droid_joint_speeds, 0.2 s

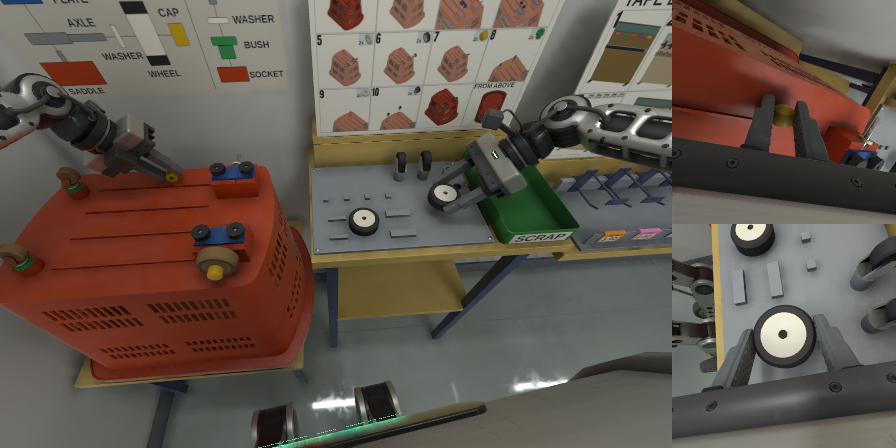R joints 66 71 -86 87 -51 61 -88, 438 -295 835, 8 68 -73, 100 -9 3, 59. L joints 76 40 -84 58 -74 64 -162, 599 239 841, 19 -43 -88, 8 -89 45, 21. Torso joints 371. Base. Head -11 53. Camera 112 -15 1236, 59 -11 -80, -19 -98 0

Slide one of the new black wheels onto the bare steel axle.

[0.34, -0.22, 0.02, 0.34, -0.66, -0.02, 0.44, 0.56, 0.00, 0.00, 0.00, 0.00, 0.00, 0.00, 0.00, 1.00, 0.000, 0.000, 0.000, 0.00, 0.00, 0.00]
